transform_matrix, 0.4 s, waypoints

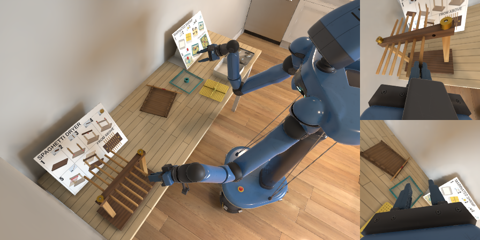R 611 -269 318, 81 -8 -57, 40 -63 66, 44. L 651 551 266, 81 8 -58, -28 -82 -50, 9. Base. Camera 468 904 1234, 12 -58 -81, -97 -25 4
right matrix: 0.417 0.403 0.815 0.611 0.770 -0.633 -0.081 -0.269 0.483 0.661 -0.574 0.318; gripper: 0.044
left matrix: 0.515 -0.277 0.811 0.651 -0.565 -0.822 0.078 0.551 0.645 -0.498 -0.580 0.266; gripper: 0.009
base: 0.000 0.000 0.000

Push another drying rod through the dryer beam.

right matrix: 0.415 0.401 0.817 0.611 0.772 -0.630 -0.083 -0.269 0.481 0.665 -0.571 0.319
left matrix: 0.524 -0.273 0.806 0.652 -0.559 -0.825 0.084 0.551 0.642 -0.495 -0.585 0.266; gripper: 0.024
